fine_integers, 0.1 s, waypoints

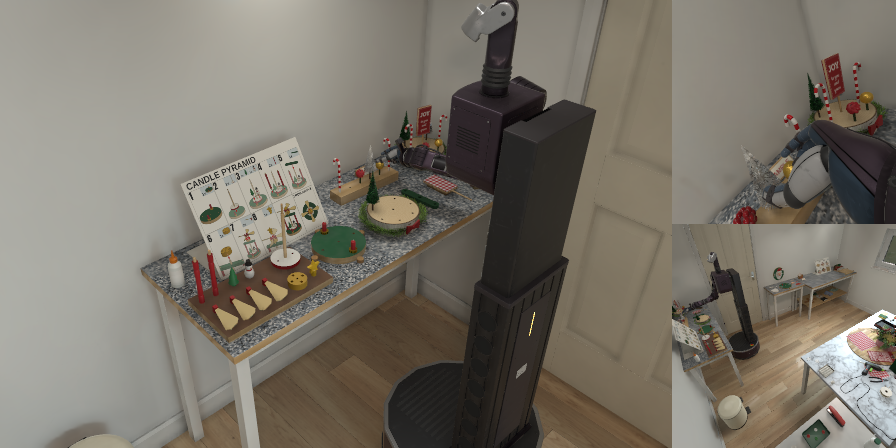R 595 -195 909, 78 40 -47, 46 -89 0, 26, tips 12 13 105, 13 66 105, 5 37 62, -8 34 55, -18 33 50. Base. Camera -744 1185 1949, 62 -54 -57, -66 -75 -1
59534,-19486,90908,-24363,-5870,-14571,2608,1249,1274,10463,1268,6588,10542,531,3697,6205,-810,3380,5504,-1793,3270,4994,0,0,0

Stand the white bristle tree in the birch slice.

61348,-18634,90137,-24303,-5891,-14553,2589,1252,1211,10462,1265,6718,10534,532,3697,6214,-804,3369,5565,-1795,3232,4980,-9,12,-1
